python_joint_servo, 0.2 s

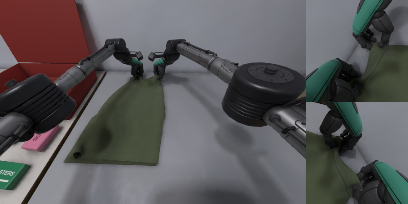R joints 106 1 -96 24 98 -53 -6, 776 -38 14, -6 -4 -100, 88 47 -7, 2, tips 17 47 117, 21 63 123, 4 66 123, -13 68 121, -28 70 109. L joints 98 7 -65 29 72 -61 -13, 777 88 15, -6 3 -100, -86 51 7, 2, tips 18 -48 117, 21 -63 123, 4 -67 123, -13 -69 122, -28 -70 109. Torso joints 112. Base. Head 0 27. Camera 227 0 381, 71 0 -71, 0 -100 0
right.servo_j([1.854, 0.010, -1.681, 0.415, 1.712, -0.923, -0.110])
right.gripper.move(0.002)
right.move_thumb(0.017, 0.047, 0.117)
right.move_index(0.021, 0.063, 0.123)
right.move_middle(0.004, 0.066, 0.123)
right.move_ring(-0.013, 0.068, 0.121)
right.move_little(-0.028, 0.070, 0.109)
left.servo_j([1.718, 0.123, -1.128, 0.507, 1.250, -1.059, -0.230])
left.gripper.move(0.002)
left.move_thumb(0.018, -0.048, 0.117)
left.move_index(0.021, -0.063, 0.123)
left.move_middle(0.004, -0.067, 0.123)
left.move_ring(-0.013, -0.069, 0.122)
left.move_little(-0.028, -0.070, 0.109)
torso.move(0.112)
base.move(0.000, 0.000, 0.000)
head.move(-0.001, 0.472)

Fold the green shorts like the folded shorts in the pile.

right.servo_j([1.848, 0.003, -1.680, 0.399, 1.712, -0.923, -0.119])
right.gripper.move(0.004)
right.move_thumb(0.016, 0.041, 0.121)
right.move_index(0.021, 0.059, 0.123)
right.move_middle(0.004, 0.063, 0.124)
right.move_ring(-0.013, 0.062, 0.121)
right.move_little(-0.027, 0.064, 0.109)
left.servo_j([1.717, 0.117, -1.129, 0.490, 1.251, -1.059, -0.240])
left.gripper.move(0.007)
left.move_thumb(0.016, -0.040, 0.121)
left.move_index(0.021, -0.060, 0.123)
left.move_middle(0.004, -0.065, 0.124)
left.move_ring(-0.013, -0.063, 0.122)
left.move_little(-0.028, -0.065, 0.109)
